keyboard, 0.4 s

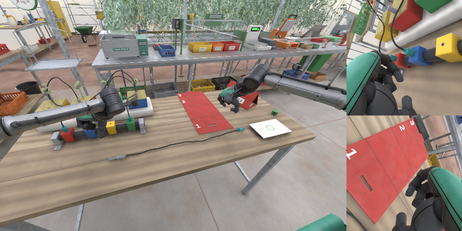R 268 360 490, 34 94 7, -48 11 87, 17, tips 17 25 106, 17 70 107, 6 43 74, -10 40 66, -22 39 60. L -296 385 347, -29 94 -19, 77 12 -62, 14, tips 17 -26 106, 17 -68 108, 6 -43 74, -10 -41 66, -22 -39 59. Base. Head -16 35. Camera 1350, 1 64 77, 100 -2 0

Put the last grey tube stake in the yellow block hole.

R> d50 f26 s4 i6 e4 l9 L> d43 f16 s19 k8 e12 j8 x1
